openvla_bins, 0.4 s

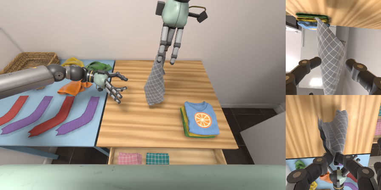R 80 -183 439, -14 57 81, -1 81 -58, 0, tips 0 -9 146, 23 78 145, 0 7 148, -23 78 145. L -98 -60 608, 95 19 24, 1 -81 59, 40, tips 0 30 145, 23 -103 129, 0 -28 147, -23 -102 129. Base. Head 0 54. Camera 1444, 0 -58 -82

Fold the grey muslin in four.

128 129 128 128 128 128 1 128 128 128 128 128 128 128 128 128 128 128 128 128 128 128 128 128 128 81 128 128 128 128 128 128 128 128 128 128 128 128 128 128 128 128 128
